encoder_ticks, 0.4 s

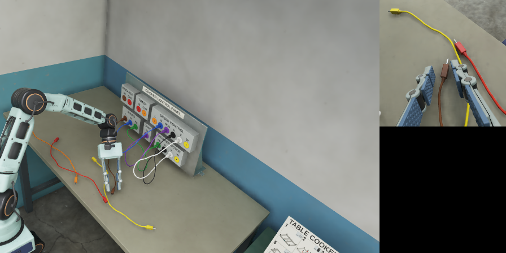R joints -38 36 -40 98 -19 74 123, 446 -103 28, -30 -64 -71, -91 42 0, 33. Torso joints 149. Base. Camera -175 -845 1072, 68 47 -57, 66 -72 20
1620,2460,1598,3165,1837,2895,3450,33,149,0,0,2048

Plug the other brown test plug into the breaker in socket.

1619,2461,1598,3166,1838,2894,3452,0,149,0,0,2048
